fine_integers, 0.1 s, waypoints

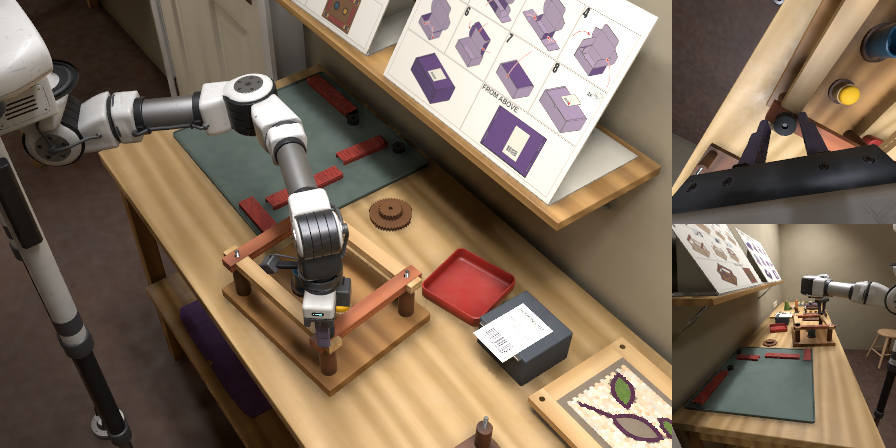R 459 -540 940, 0 0 -100, 63 78 0, 40. Base. Camera 50 -1278 2018, 37 61 -70, 83 -55 -4
45899,-54044,94034,-10496,-29610,-7,3966,0,0,0

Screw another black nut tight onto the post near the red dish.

45899,-54044,97034,-10509,-29609,-7,3966,-55,4,0
